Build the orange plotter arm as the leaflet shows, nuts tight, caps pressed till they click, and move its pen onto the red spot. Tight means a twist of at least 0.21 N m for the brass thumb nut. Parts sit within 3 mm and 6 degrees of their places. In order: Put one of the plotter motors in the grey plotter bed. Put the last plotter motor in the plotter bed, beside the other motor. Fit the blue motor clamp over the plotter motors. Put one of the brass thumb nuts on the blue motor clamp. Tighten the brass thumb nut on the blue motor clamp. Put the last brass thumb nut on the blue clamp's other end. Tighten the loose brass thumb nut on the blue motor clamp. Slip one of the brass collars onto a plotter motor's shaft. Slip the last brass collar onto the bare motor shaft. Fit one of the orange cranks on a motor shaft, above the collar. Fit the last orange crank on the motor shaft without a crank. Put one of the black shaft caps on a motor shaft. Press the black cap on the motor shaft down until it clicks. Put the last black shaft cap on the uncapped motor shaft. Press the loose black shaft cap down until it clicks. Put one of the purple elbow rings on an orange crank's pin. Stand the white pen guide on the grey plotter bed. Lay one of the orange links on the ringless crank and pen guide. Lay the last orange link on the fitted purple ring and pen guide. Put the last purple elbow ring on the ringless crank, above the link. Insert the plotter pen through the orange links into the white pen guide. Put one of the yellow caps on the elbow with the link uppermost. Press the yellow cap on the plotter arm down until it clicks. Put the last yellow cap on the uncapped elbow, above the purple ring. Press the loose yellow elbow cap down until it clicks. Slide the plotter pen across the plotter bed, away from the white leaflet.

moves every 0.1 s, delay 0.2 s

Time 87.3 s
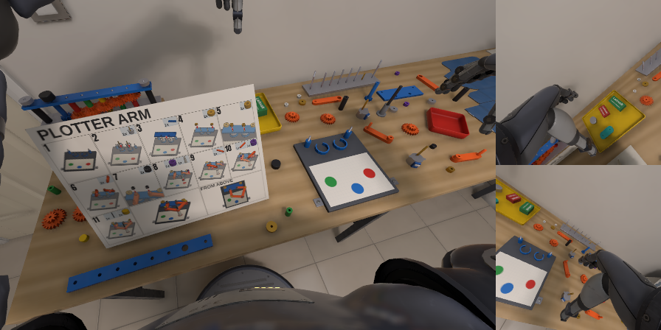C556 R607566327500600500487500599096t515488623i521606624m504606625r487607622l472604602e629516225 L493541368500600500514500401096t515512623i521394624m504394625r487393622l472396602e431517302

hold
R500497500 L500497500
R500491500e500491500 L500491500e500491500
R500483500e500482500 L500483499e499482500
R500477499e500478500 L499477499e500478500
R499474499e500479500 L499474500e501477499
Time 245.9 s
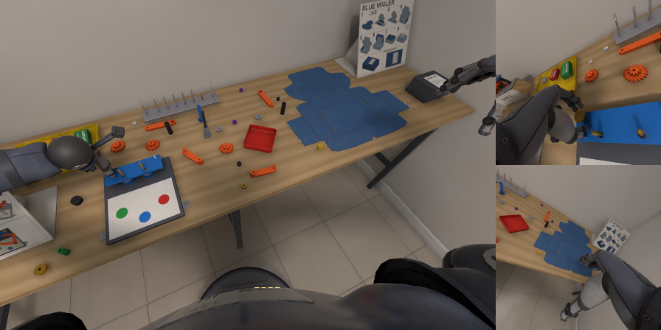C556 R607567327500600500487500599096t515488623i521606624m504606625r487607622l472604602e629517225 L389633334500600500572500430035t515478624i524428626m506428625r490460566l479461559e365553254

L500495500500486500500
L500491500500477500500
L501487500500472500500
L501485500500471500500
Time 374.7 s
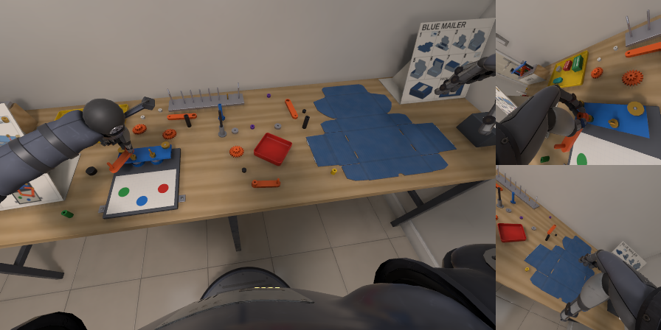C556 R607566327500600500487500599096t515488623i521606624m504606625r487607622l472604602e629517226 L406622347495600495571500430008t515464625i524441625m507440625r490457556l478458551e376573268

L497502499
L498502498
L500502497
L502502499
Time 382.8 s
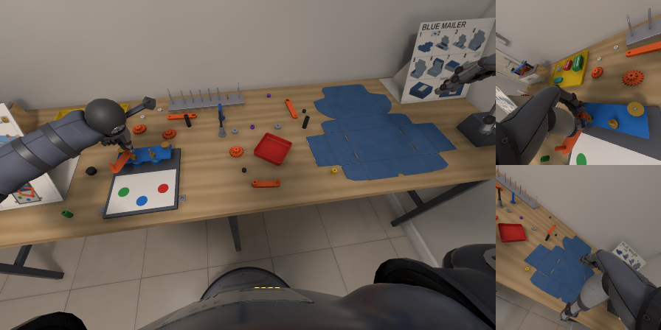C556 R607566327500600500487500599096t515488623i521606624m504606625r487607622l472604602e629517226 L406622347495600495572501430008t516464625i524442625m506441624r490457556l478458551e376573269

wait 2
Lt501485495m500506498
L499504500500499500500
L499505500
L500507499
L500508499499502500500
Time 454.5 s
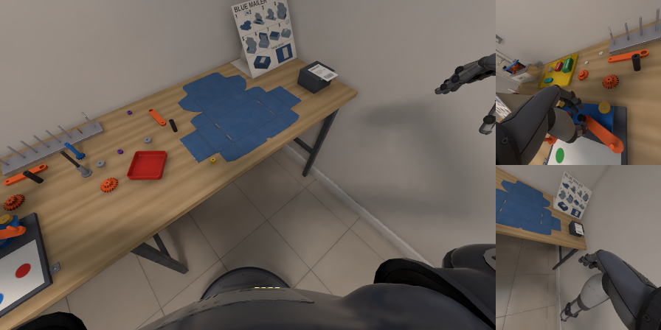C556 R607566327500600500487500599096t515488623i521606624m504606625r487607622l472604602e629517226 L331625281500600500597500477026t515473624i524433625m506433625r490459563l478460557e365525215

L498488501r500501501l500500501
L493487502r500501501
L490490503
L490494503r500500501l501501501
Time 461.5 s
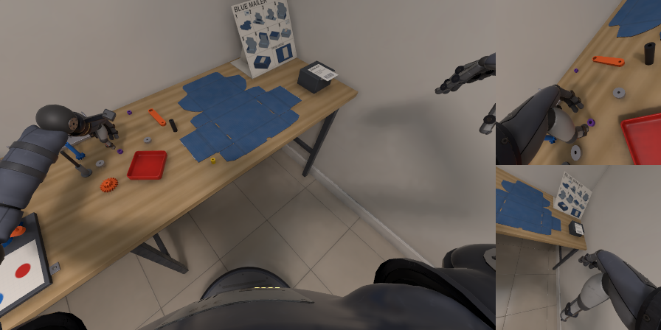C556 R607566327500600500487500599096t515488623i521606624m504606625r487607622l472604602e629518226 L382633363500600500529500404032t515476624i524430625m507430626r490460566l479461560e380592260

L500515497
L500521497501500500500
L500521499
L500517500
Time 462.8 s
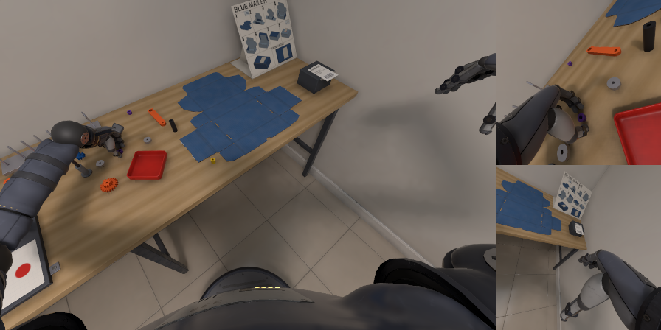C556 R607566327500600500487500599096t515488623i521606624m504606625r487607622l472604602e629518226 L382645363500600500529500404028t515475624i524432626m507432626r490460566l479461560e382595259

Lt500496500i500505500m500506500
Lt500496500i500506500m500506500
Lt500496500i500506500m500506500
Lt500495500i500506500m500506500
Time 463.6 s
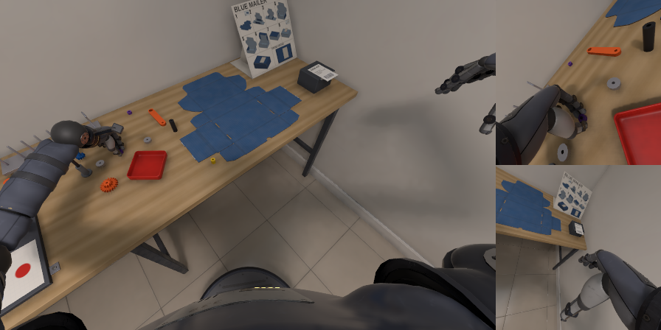C556 R607566327500600500487500599096t515488623i521606624m504606625r487607622l472604602e629518226 L382644362500600501529501404011t515470625i524444626m507444627r490460566l479461560e382595259

L508485499500502500500m499506497l501500497
L518473499500504500500t501484495i498507497m500507497r500500497l501500497
L528463498500505500500t501486496r500500497
L536457498500506499500l500500498
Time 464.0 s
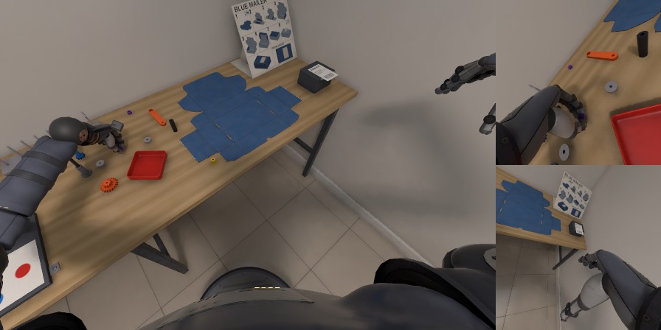C556 R607566327500600500487500599096t515488623i521606624m504606625r487607622l472604602e629518226 L385640362500600500527500404009t515467624i524443625m506444625r490460563l479461557e381594258

L541456498499508499500r500500497l500500498
L543459498499508500500
L546464498500509500500r500499497l500499498
L551475497500510500500
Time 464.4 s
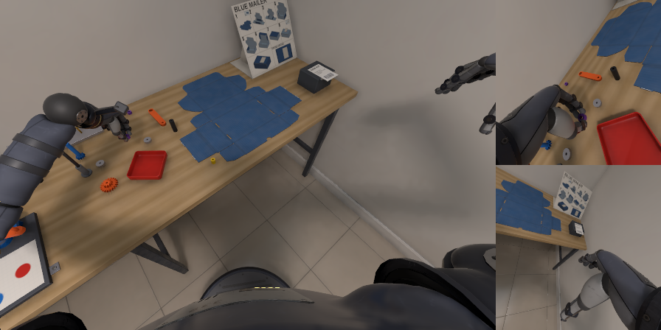C556 R607566327500600500487500599096t515488623i521606624m504606625r487607622l472604602e629518226 L399623361500600500518500402009t515468624i523444625m507444625r490460560l479461554e380590261

L555486497499510500500
L558495497499511499500r499499498l500499499e520508520
L560498497500512499500e523510520
L562500497500512500500e524508521
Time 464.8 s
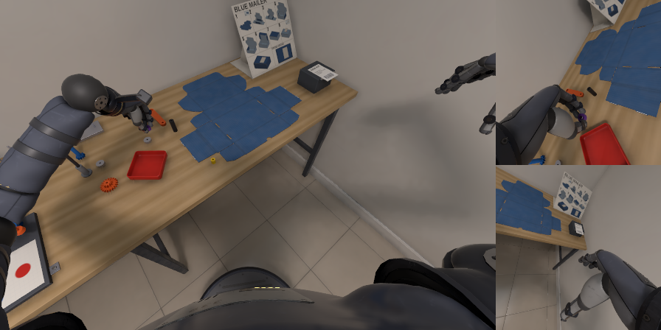C556 R607566327500600500487500599096t515488623i521606624m504606625r487607622l472604602e629518226 L421612360500600500504500400009t515468624i523444625m507444625r490459558l479460552e384588269

L561500497500511500500e526506522
L561500497500511499500r500498499l500499499e529506522
L561500497500511499500e531505521
L561500497500512500500e529499522
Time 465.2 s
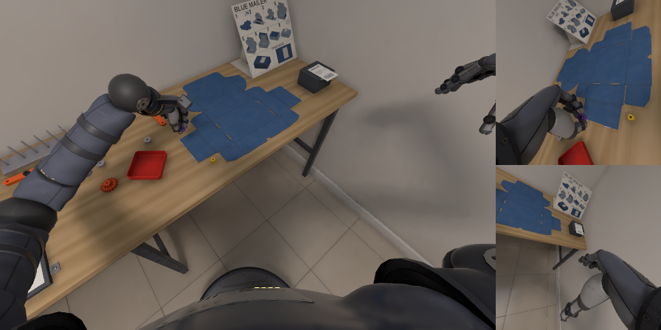C556 R607566327500600500487500599096t515488623i521606624m504606625r487607622l472604602e629518226 L452612358500600500484500401009t515468624i523444625m507444625r490458556l478459552e395592278

L559500496500511500500e525491523
L550503497500509499500
L539504498500507499500
L523505498500505500500
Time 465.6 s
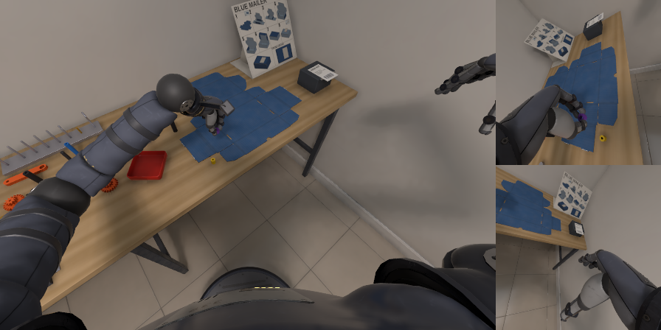C556 R607566327500600500487500599096t515488623i521606624m504606625r487607622l472604602e629518226 L478612357500600500468500405009t515468624i523444625m507444625r490457556l478458551e407591288

L509504499t500485495i499507498
L502502500
hold
hold
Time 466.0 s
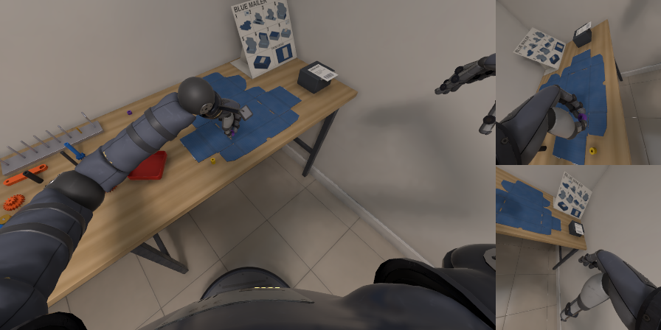C556 R607566327500600500487500599096t515488623i521606624m504606625r487607622l472604602e629518226 L487614356500600500462500408009t515467624i524443625m507444626r490457556l478458551e414591292

hold
B500500496
B500500488
B500500478
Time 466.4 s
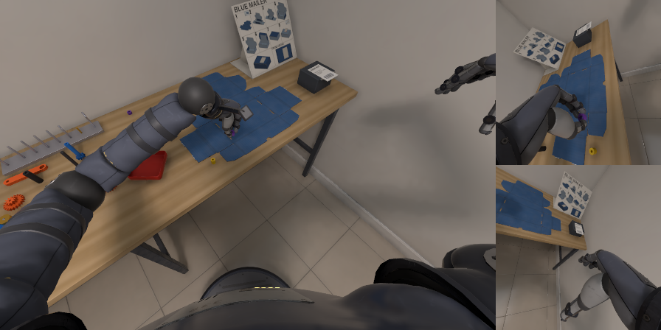C556 R607566327500600500487500599096t515488623i521606624m504606625r487607622l472604602e629518226 L487614356500600500462500408008t515467624i524444626m507444626r490457556l478458551e414591292

R501500499 B500500470
B500500462
R501500499 L501500500 B500500454
L501500500 B500500448
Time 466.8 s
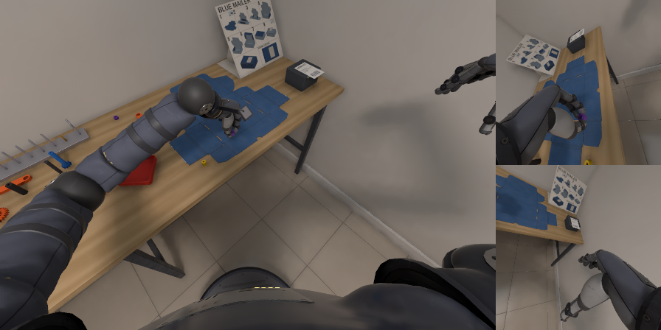C556 R607566327500600500487500599096t515488623i521606624m504606625r487607622l472604602e629518227 L487614356500600500462500408008t515467624i524444626m507444626r490457556l478458551e413591291

B500500442
R501500499 B500500436
B500500431
B500500427
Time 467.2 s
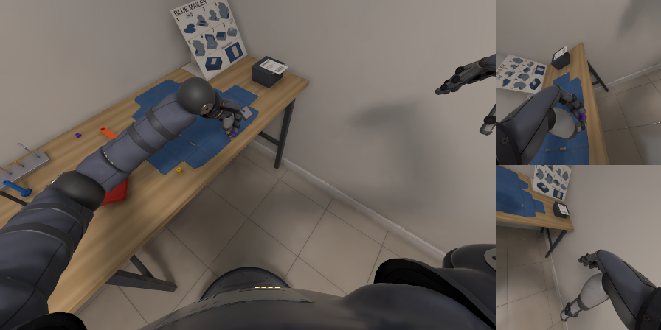C556 R607566327500600500487500599096t515488623i521606624m504606625r487607622l472604602e629518225 L488614357500600500462500407008t515467624i524444626m507444626r490457556l478458551e414591292

L501500499 B500500424
B500500422
B500500420
B500500419
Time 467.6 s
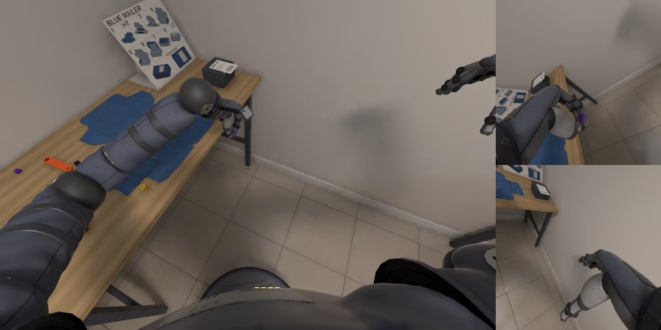C556 R608566327500600500487500599096t515488623i521606624m504606625r487607622l472604602e629518225 L488614357500600500462500407008t515467624i524444626m507444626r490457556l478458551e414591292

R500499499 B500500420
B500500422
B500500425
B500500428
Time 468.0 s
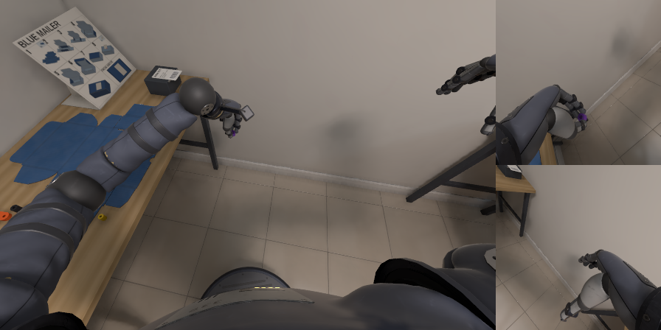C556 R608566327500600500487500599096t515488623i521606624m504606625r487607622l472604602e629518225 L488614356500600500462500408008t515467624i524444626m507444626r490457556l478458551e414591292

R499500500 B500500432
B500500437
L499499500 B500500444
B500500450
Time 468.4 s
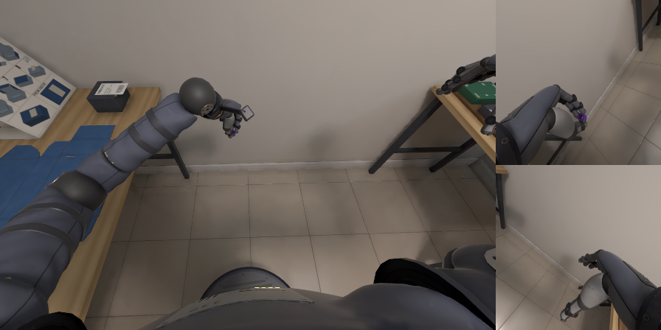C556 R607566327500600500487500599096t515488623i521606624m504606625r487607622l472604602e629518228 L488614356500600500462500408008t515467624i524444626m507444626r490457556l478458551e412591290

B500500457
L499500500t502486496m499508496 B500500465
R499500501 B500500473
B500500481
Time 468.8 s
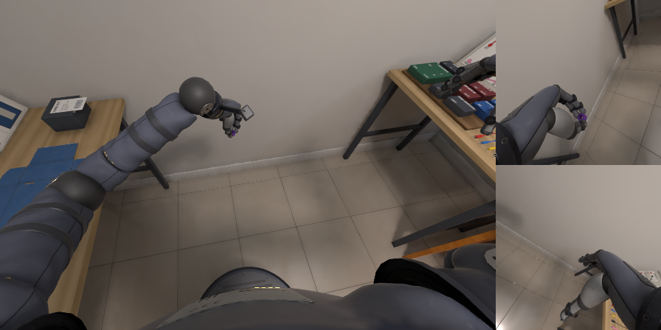C556 R607566327500600500487500599096t515488623i521606624m504606625r487607622l472604602e629518225 L488614356500600500462500408008t515467624i524444626m507444626r490457556l478458551e414591292

L498500500 B500500490
R498499501 B499500497
B494500500
B488500501
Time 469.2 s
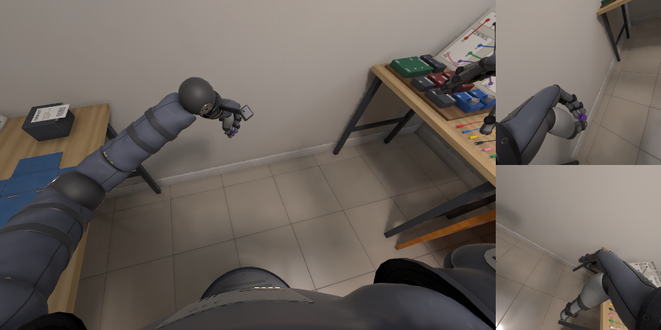C556 R607566327500600500487500599096t515488623i521606624m504606625r487607622l472604602e629518226 L487614356500600500462500407008t516467624i524443626m506444625r490457556l478458551e414591292

L500499498 B481500501
B474500500
B467500500
B461500500
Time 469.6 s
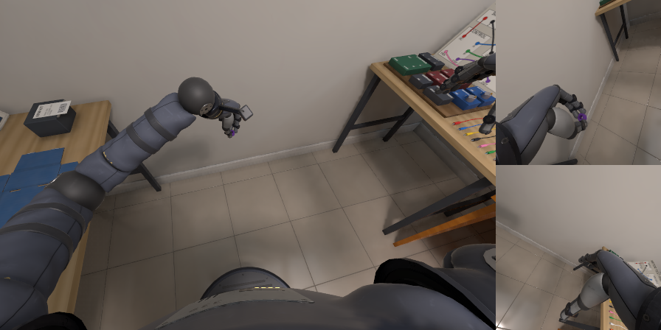C556 R607566327500600500487500599096t515488623i521606624m504606625r487607622l472604602e629518225 L487614356500600500462500408008t516467624i524443626m506444625r490457556l478458551e414591291

B456500500
Lt500486495i498508497 B451500500
B446500501
B441500501
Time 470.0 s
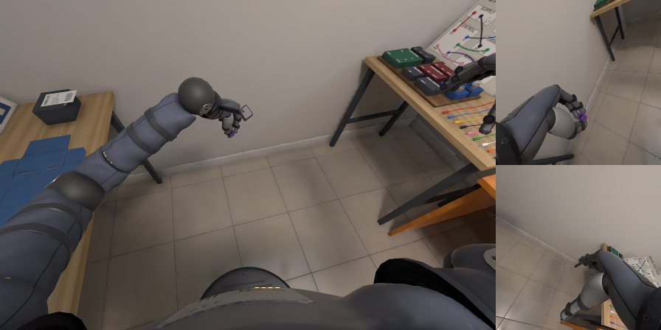C556 R607566327500600500487500599096t515488623i521606624m504606625r487607622l472604602e629518228 L487614356500600500462500408008t516467624i524443626m506444625r490457556l478458551e413591294

B438500500
B435500500
R500500499 B433500500
B431500500
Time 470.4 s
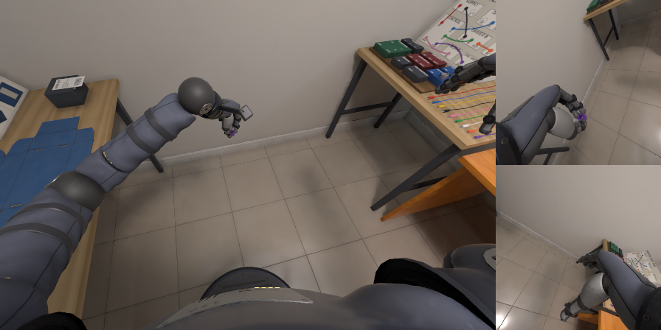C556 R607566327500600500487500599096t515488623i521606624m504606625r487607622l472604602e629518229 L487614356500600500462500408008t515467624i524444625m506444625r490457556l478458551e413591295

B430500500
B429500500
B429500500
B431500500
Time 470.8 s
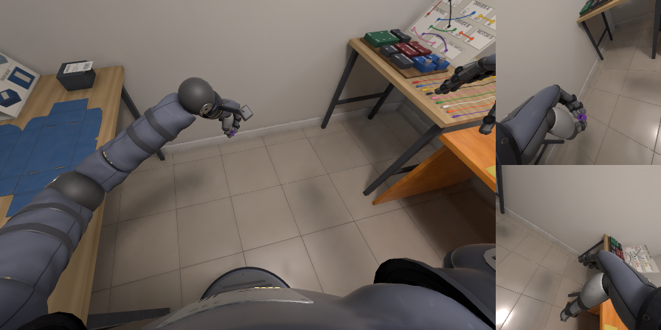C556 R607566327500600500487500599096t515488623i521606624m504606625r487607622l472604602e629518230 L487614356500600500462500407008t515467624i524444625m506444625r490457556l478458551e413591296

B433500500
B435500500
B438500500
B441500500
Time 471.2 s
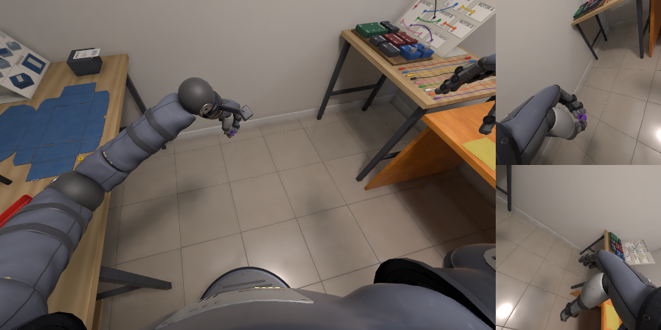C556 R607566327500600500487500599096t515488623i521606624m504606625r487607622l472604602e629518229 L487614357500600500462500407008t515467624i524444625m506444625r490457556l478458551e413591296

B445500500
B451500500
B456500500
B461500500
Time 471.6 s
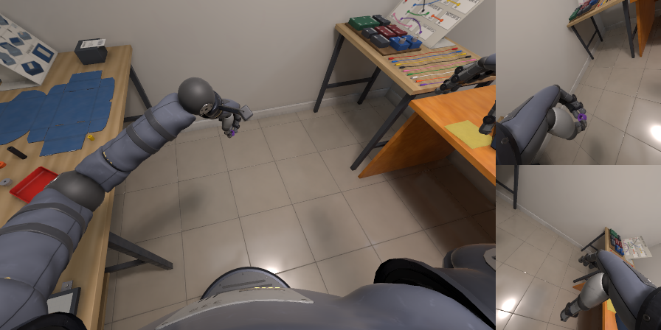C556 R607566328500600500487500599096t515488623i521606624m504606625r487607622l472604602e629518229 L487614357500600500462500407008t515467624i524444625m506444625r490457556l478458551e413591295

B467500500
B474500500
B480500500
B487500500
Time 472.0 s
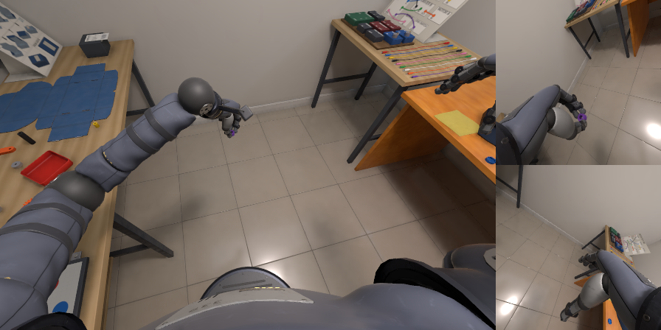C556 R607566328500600500487500599096t515488623i521606624m504606625r487607622l472604602e629518228 L487614357500600500462500407008t515467624i524444625m506444625r490457556l478458551e413591294

B494500500
B499500503
B500500509
B500500518
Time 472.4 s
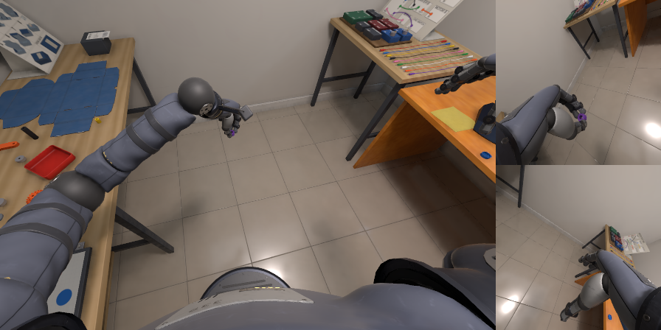C556 R607566328500600500487500599096t515488623i521606624m504606625r487607622l472604602e629518226 L487614357500600500462500407008t515467624i524444625m506444625r490457556l478458551e414591292

B500500528
B501500536
R498500501 L498500500 B500500543
B500500550
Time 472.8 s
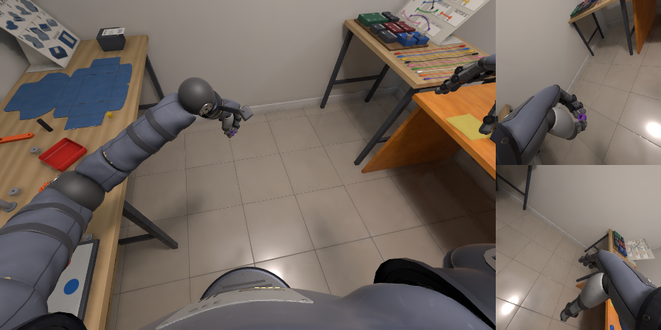C556 R607566327500600500487500599096t515488623i521606624m504606625r487607622l472604602e629518224 L487614357500600500462500407008t515467624i524444625m506444625r490457556l478458551e415591293

B500500557
B500500562
R499499500 B500500567
L499500500 B500500572
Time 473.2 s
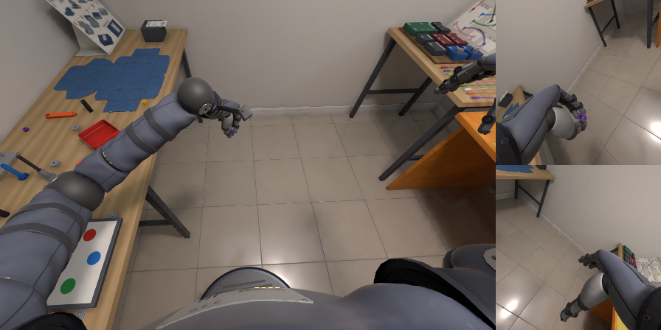C556 R607566328500600500487500599096t515488623i521606624m504606625r487607622l472604602e629518223 L487614356500600500462500407008t515467624i524444625m506444625r490457556l478458551e415591294

B500500576
B500500578
L499500499 B500500579
Lt499486496m500507497 B500500580
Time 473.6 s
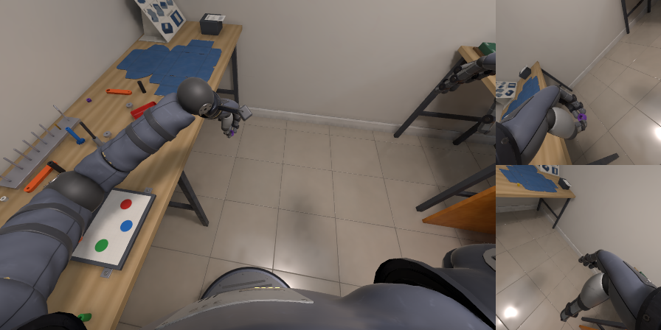C556 R607566328500600500487500599096t515488623i521606624m504606625r487607622l472604602e629518222 L487614356500600500462500407008t515467624i524444625m506444625r490457556l478458551e416591294

B500500580
B500500579
B500500576
B500500573
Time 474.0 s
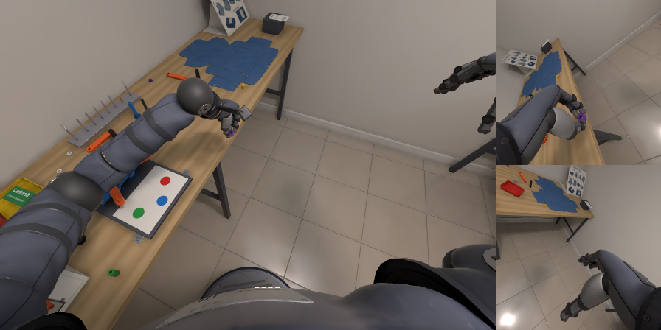C556 R607566328500600500487500599096t515488623i521606624m504606625r487607622l472604602e629518222 L487614356500600500462500407008t514468624i524444625m506444626r490457556l478458551e416591294

Lt502486496 B500500569
B500500564
B500500558
B500500552
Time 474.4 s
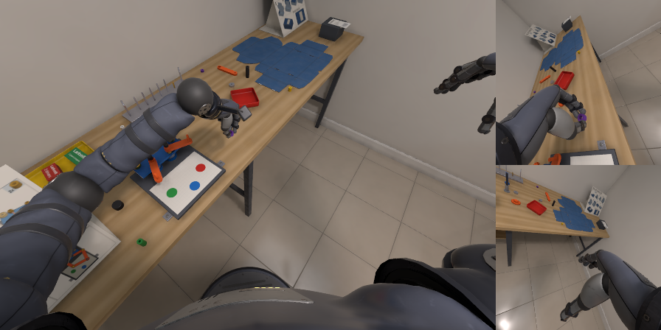C556 R607566328500600500487500599096t515488623i521606624m504606625r487607622l472604602e629518226 L487614356500600500462500408008t513468624i524444625m506444626r490457556l478458551e413591292

L501499500 B500500546
B500500538
R501500499 L501500500 B500500530
B500500521
